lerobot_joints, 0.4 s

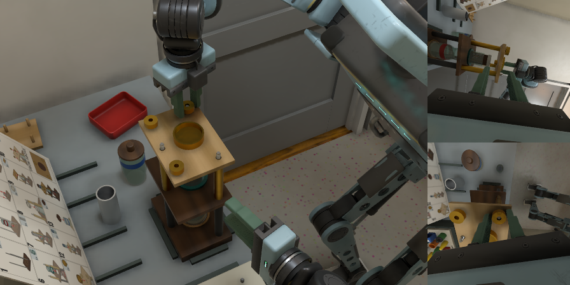R joints 159 34 -105 94 119 -94 129, 512 -172 293, 0 0 -100, -95 -30 0, 32. L joints 90 51 -55 112 132 -28 34, 536 71 265, 24 -97 0, -1 0 100, 36. Torso joints 311. Camera 793 544 1066, -28 -59 -75, -90 43 -1
{"right_j1.pos": 158.7, "right_j2.pos": 33.8, "right_j3.pos": -105.5, "right_j4.pos": 93.7, "right_j5.pos": 119.4, "right_j6.pos": -93.7, "right_j7.pos": 129.4, "right_grip.pos": 29, "left_j1.pos": 90.2, "left_j2.pos": 50.6, "left_j3.pos": -54.7, "left_j4.pos": 111.9, "left_j5.pos": 132.4, "left_j6.pos": -27.6, "left_j7.pos": 34.1, "left_grip.pos": 33, "t1.pos": 311.0}

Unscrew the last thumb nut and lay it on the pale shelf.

{"right_j1.pos": 159.0, "right_j2.pos": 33.7, "right_j3.pos": -105.9, "right_j4.pos": 93.6, "right_j5.pos": 119.6, "right_j6.pos": -93.5, "right_j7.pos": 130.0, "right_grip.pos": 17, "left_j1.pos": 90.3, "left_j2.pos": 50.6, "left_j3.pos": -54.7, "left_j4.pos": 111.9, "left_j5.pos": 132.4, "left_j6.pos": -27.6, "left_j7.pos": 34.1, "left_grip.pos": 33, "t1.pos": 310.8}
